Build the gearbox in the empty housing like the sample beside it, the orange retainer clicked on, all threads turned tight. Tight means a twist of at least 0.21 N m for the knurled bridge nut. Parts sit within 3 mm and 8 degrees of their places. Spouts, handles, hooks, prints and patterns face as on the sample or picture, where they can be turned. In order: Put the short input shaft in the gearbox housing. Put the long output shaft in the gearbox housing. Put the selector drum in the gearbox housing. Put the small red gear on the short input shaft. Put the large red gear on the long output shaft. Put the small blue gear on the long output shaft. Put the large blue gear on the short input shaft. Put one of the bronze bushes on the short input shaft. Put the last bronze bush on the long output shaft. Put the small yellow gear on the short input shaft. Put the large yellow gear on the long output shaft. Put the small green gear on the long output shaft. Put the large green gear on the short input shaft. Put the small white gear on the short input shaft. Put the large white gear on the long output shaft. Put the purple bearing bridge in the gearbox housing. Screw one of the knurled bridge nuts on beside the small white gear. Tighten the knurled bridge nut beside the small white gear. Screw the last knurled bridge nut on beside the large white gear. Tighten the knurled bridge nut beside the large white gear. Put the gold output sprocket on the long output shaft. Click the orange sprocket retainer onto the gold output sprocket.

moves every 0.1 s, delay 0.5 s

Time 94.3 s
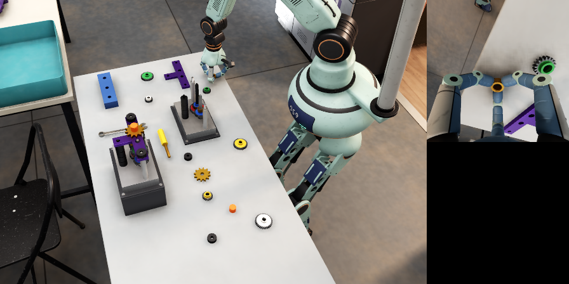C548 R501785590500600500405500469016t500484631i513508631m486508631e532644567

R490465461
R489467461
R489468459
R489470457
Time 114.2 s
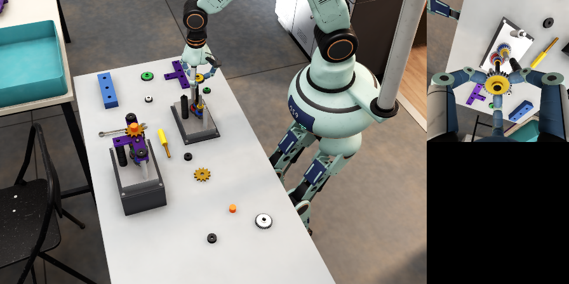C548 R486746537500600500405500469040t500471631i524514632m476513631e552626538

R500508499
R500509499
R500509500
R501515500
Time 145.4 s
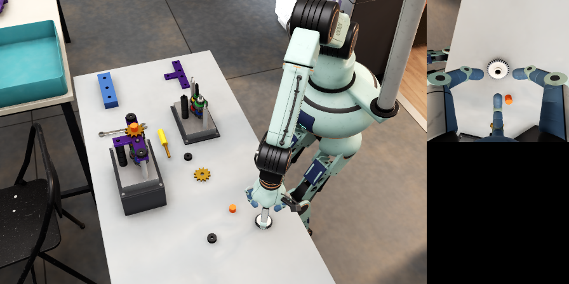C548 R537778426500600500405500470056t500465637i531518637m469518637e560651481

R500508500t500502498i498499499m502499499
R500506500t500505498i495497499m505497499
R500507499t500501500i499499500m501500500
R500508500t500502500i495497498m505498498
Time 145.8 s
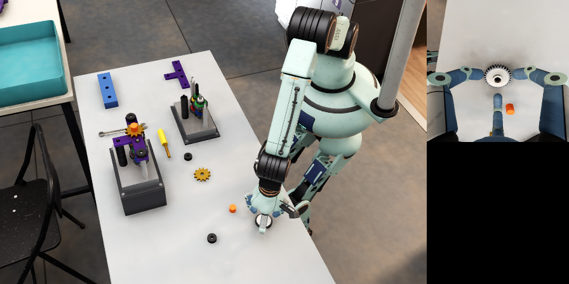C548 R537786426500600500405500469056t500465637i531518637m469518637e559656478

R500509500t500504500i493496497m507496497
R500508500t500505500i492495497m508495497
Rt500505500i491495495m509495495
Rt500507497i491495495
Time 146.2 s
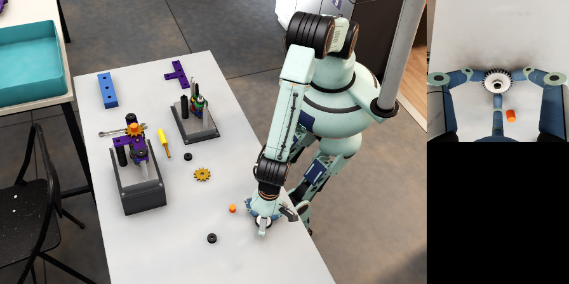C548 R537788425499600500405499469048t500468634i528516635m472516635e558658477

hold
hold
hold
R500500501
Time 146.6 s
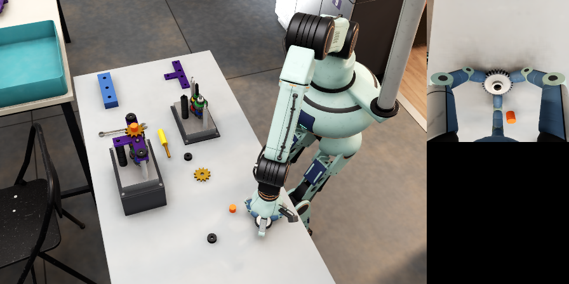C548 R537789425500600500405500469044t500469633i526515633m474514633e558658476

R500495501
R500489500
R499483502i492495497
R494477512t500506497
R489471524
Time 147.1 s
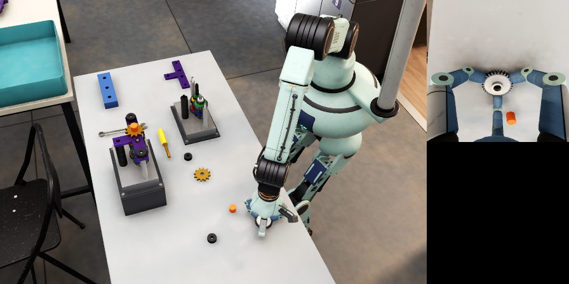C548 R537789426500600500405500470043t500470632i525515632m474514632e558658476

R484469534i492495496
R481472541
R479474544
R479476545
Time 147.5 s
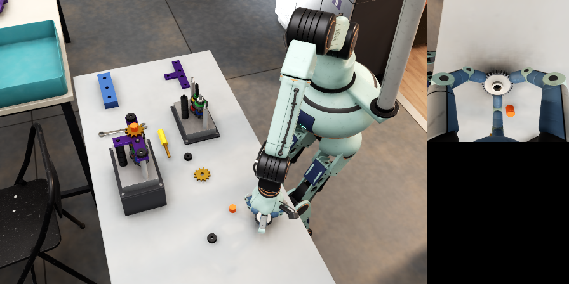C548 R536783428500600500405500469043t500470632i525515632m474514632e559653480

R478478547
R478479547
R478480547
R478480547
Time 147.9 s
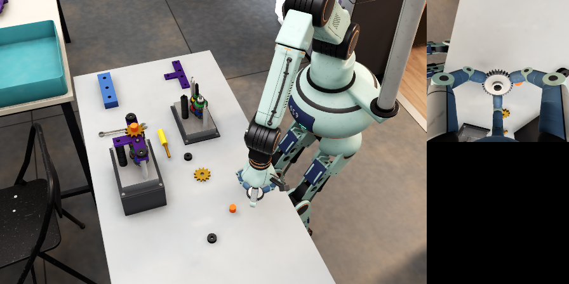C548 R529770444499600499405499469043t500470632i525515632m474514632e558641494

R477481547
R477482547
R477483547
R477484547
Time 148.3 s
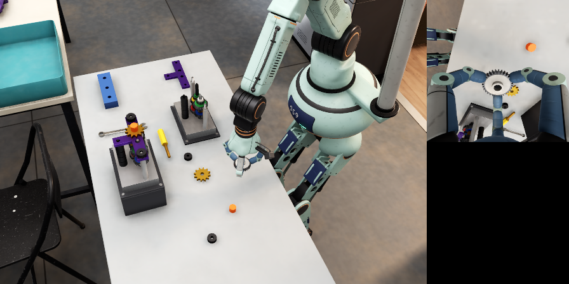C548 R518760467500600499405499469043t500470632i525515632m474514632e557632508

R477485548
R478486548
R477486548
R476487549
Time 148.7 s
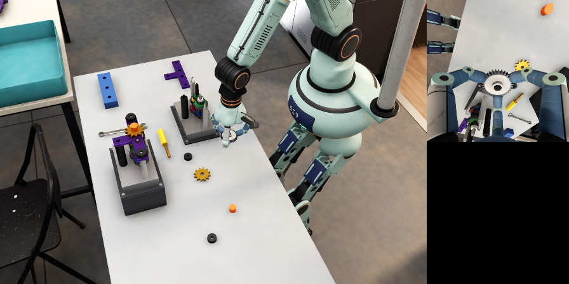C548 R510753486500600499405499470043t500470632i525515632m474514632e559626520

R476489549501500500500
R476491549
R477496547
R479501542
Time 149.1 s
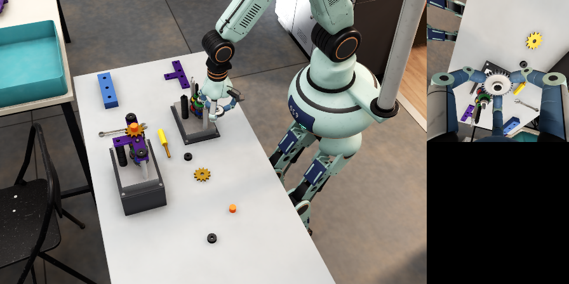C548 R500747507500600499405499469043t500470632i525515632m474514632e560623529

R485507530
R492511515
R497509505
R499503501
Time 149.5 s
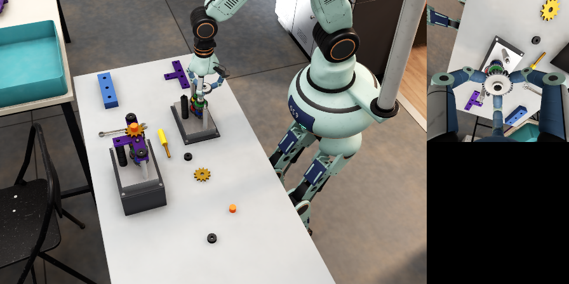C548 R490743528500600499405500469043t500470632i525515632m474514632e557624535

hold
hold
R500503500
R500507500
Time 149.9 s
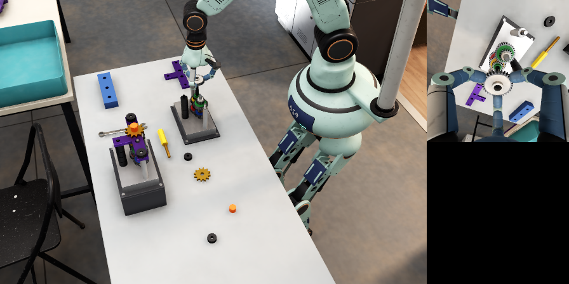C548 R486747537500600500405500469043t500470632i525515632m474514632e552626538

R500508500
R500509499
R500514500
R500518500
R500518500
